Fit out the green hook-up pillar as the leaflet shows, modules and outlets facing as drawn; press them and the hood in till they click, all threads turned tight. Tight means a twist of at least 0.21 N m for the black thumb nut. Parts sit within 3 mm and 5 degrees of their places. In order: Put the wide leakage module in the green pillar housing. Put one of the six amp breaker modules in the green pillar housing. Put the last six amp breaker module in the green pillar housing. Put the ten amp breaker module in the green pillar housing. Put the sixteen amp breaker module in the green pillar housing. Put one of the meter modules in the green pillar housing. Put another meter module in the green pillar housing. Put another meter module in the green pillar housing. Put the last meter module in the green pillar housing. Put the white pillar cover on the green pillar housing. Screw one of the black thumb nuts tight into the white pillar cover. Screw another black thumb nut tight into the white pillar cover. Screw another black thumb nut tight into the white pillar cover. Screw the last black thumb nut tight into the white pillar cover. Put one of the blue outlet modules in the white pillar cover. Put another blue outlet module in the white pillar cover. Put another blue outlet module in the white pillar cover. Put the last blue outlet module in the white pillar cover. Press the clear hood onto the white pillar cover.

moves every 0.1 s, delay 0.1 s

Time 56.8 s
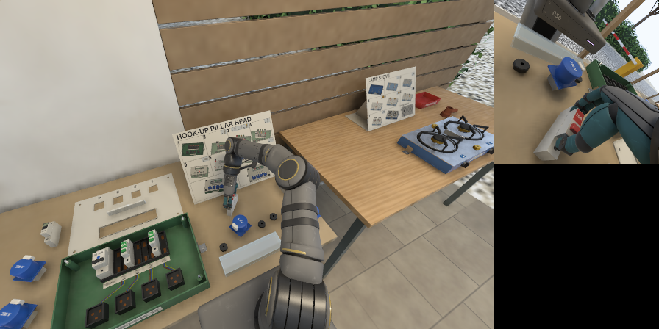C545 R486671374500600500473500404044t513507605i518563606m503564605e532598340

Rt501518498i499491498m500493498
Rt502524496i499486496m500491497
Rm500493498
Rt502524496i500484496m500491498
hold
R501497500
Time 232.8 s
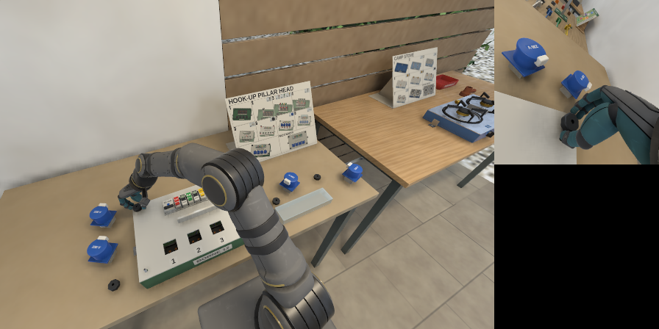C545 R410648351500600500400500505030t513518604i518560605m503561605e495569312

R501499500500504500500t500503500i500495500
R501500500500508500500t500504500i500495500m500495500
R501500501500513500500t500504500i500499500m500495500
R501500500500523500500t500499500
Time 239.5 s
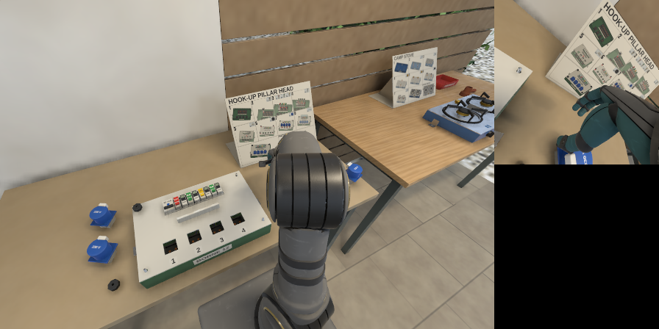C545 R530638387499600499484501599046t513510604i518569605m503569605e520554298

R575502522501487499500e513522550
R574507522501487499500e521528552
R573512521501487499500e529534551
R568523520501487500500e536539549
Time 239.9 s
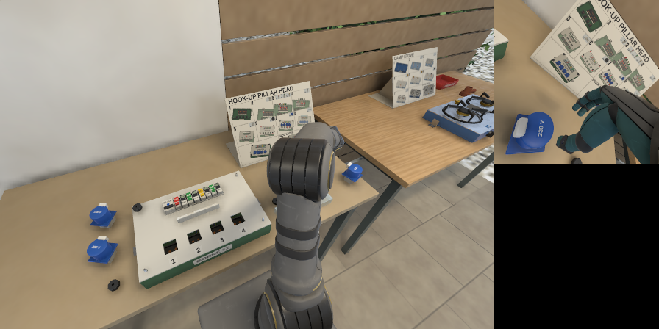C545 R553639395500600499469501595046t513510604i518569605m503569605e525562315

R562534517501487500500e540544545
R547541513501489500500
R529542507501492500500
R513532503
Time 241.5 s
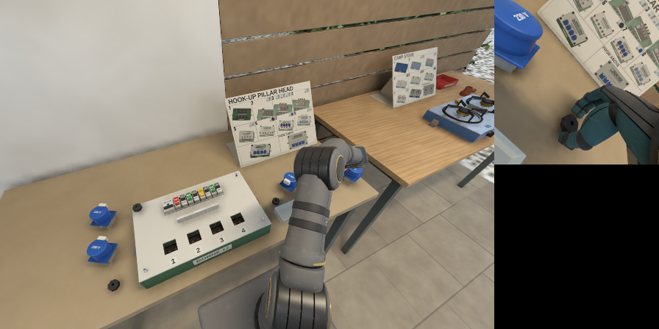C545 R574664400500600500455500589033t513516604i518562605m503562605e539581330

Rt500503500i500496500m500495500
Rt500504500i500496500m500495500
Rt500504500i500496500m500495500
Rt500504500i500496500m500495500
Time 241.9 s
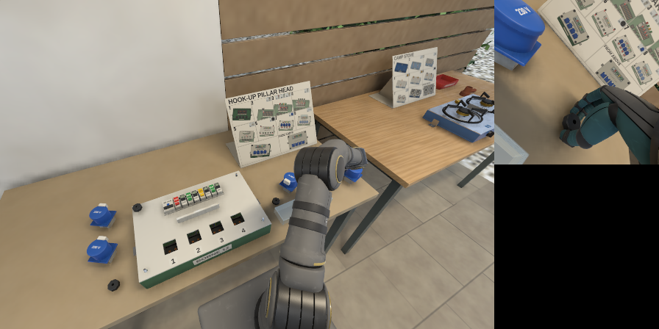C545 R574665400500600500455500589026t513519604i518558605m503557605e539581331

Rt500499500i500496500m501500500
Rt500504499i500499499m500499499
Rt500511498i500496499m500498499
Rt501513497i500496499m500497499
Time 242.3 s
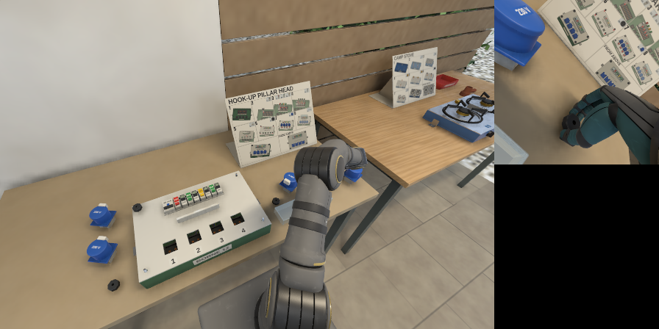C545 R574665400500600500455500589023t513519605i518555605m504555605e539581331

Rt500509498
Rt500509497i500494498m500496498
Rt500509498m500495498
Rt500511497i499493498m500494498
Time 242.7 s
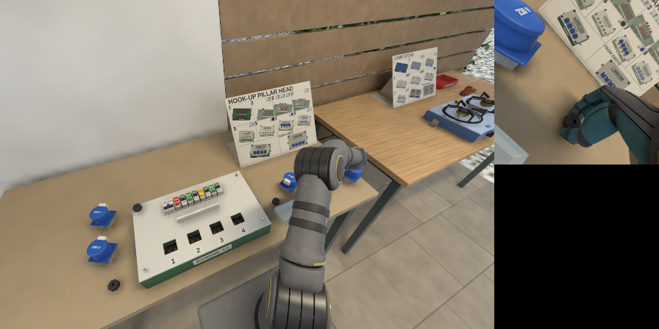C545 R574665400500600500455500589021t513522604i518556605m503555605e539581331

hold
hold
hold
R499500500
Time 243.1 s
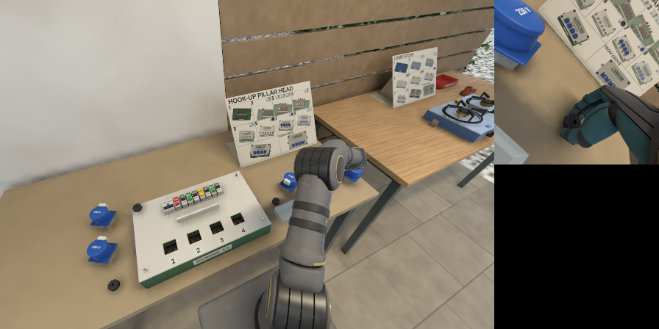C545 R574665400500600500455500589021t513522604i517555605m503554605e539581331

hold
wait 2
R499487500500499500500
R498473500500497500500
R491456499500492499500
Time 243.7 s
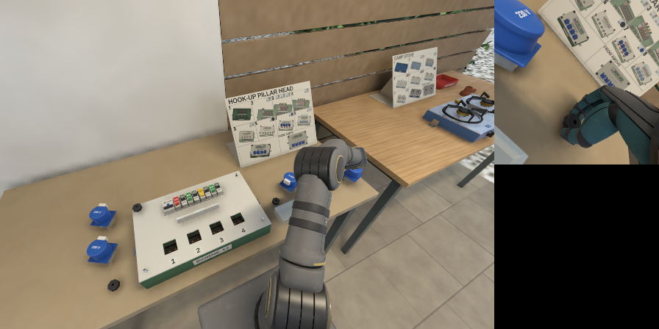C545 R573662400500600500454500589021t513522604i517555605m503554605e538580330

R482447498500487499500
R468448496499482500500
R456454495499480500500t500513497i500493498
R445464494499479500500t500514496i500492498m501494498e477480485
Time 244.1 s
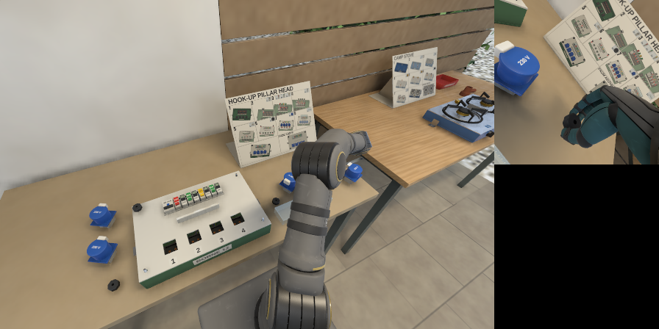C545 R567648400501600500442500582021t513522604i517555605m503554605e536574326

R438473493500479500500t500516496i500491498e475481485
R434482492500479500500m501493498
R433488491500480501500
R432493491499480500500
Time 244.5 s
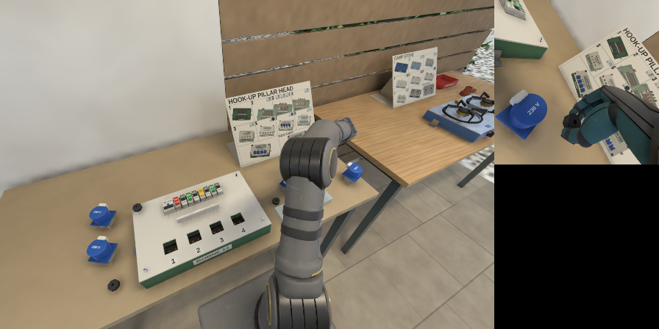C545 R548639397501600500425500566020t513522604i518555605m504555605e529568321

R432496492499479500500
R431498492499479500500
R431499492500479500500t500510497i500494498m500495498
R431499492500479501500
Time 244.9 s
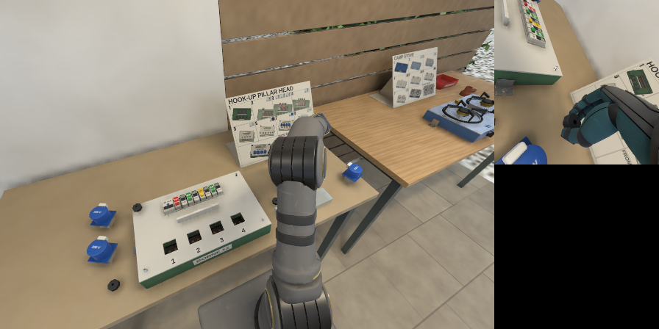C545 R524638394501600500411501545020t513522604i518555605m504555605e521564317

R431500491500479501500
R432500491500480501500
R433500492500480500500e480503500
R442500493500483500500
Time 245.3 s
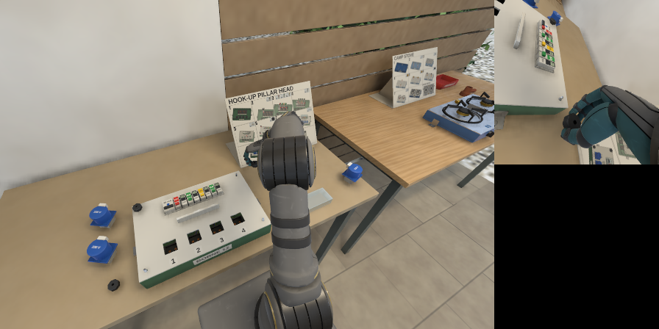C545 R505638392501600501404500527021t513521604i518555605m503554605e518563316

R454500495500486500500
R471499497
R485499498
hold
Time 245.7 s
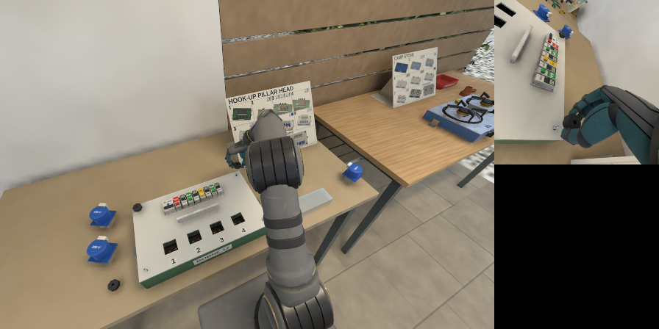C545 R491638390501600501401501513021t513521604i518555605m503554605e513564316

hold
hold
Rt501511498
hold
R501501501
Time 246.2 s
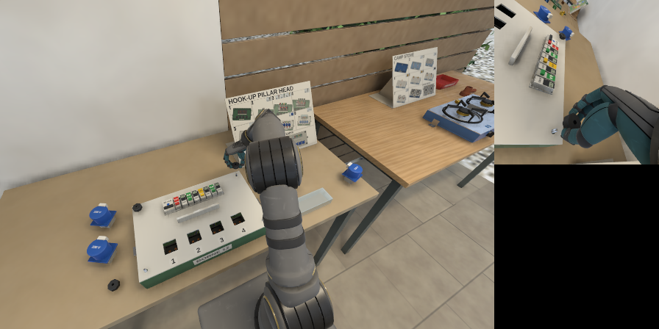C545 R490638390501600501401501512021t513521604i518555605m503554605e512565316

R501504501
R501511501
R501517500
R501518500
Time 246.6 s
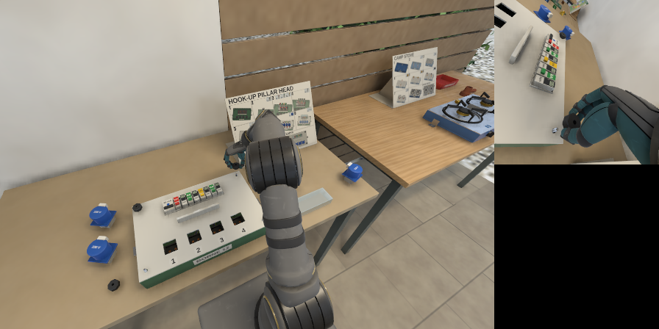C545 R490639390501600501401501512021t513521604i518555605m503554605e512565316

R500515500
R500510500
hold
hold
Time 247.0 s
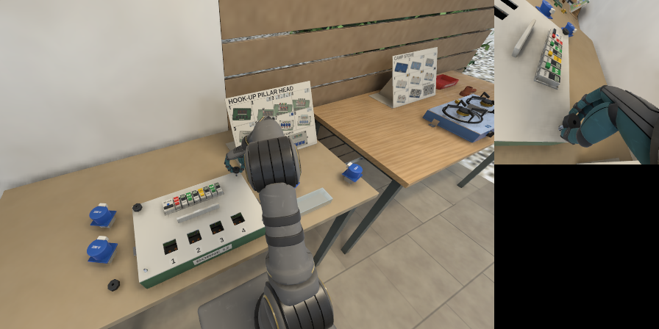C545 R490644390501600501401501512021t513521604i518555605m503554605e512566318

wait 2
R500501500
R500502501499499499500
R500504501
R500505501
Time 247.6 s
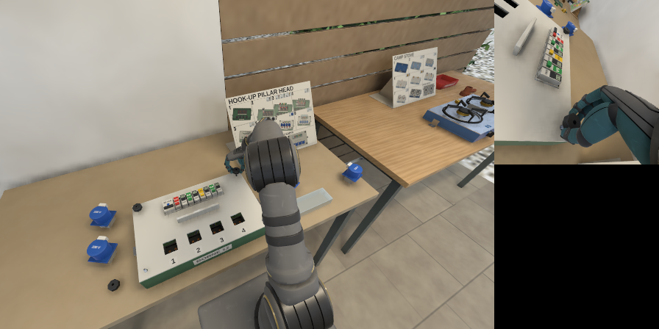C545 R490645390501600500401501512021t513521604i518555605m503554605e512566318

R500506500500500500500
R500506500
R500506500
R500506500
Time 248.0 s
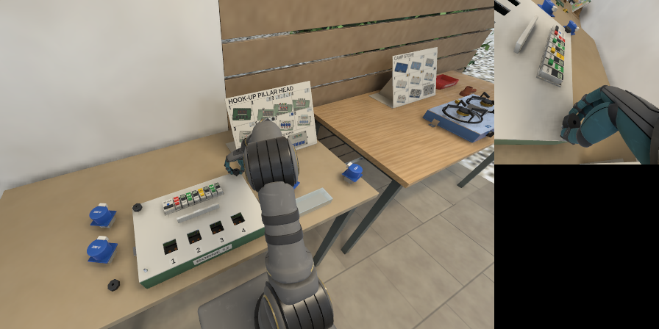C545 R490647390501600500401501511021t513521604i518555605m503554605e512567319

R501505500
Rt501513497i499494499m501494498
Rt501512497i499495499m501495498
Rt501514496i499494498
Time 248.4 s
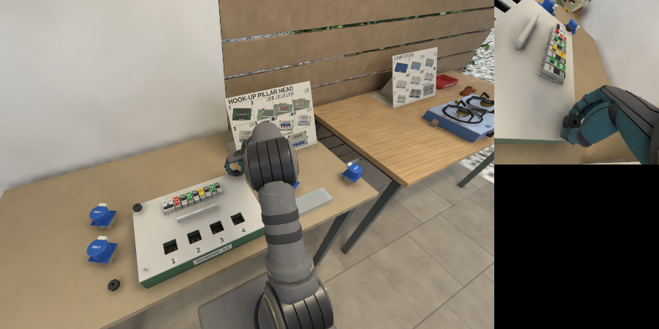C545 R490648390501600500401501511020t513521605i518555605m504554605e512568320

Rt501515496i499492498m500494498
Rt502517495i499491497
Rm500493498
R500501501500504500500
R500501501500512500500
R500501501500524500500
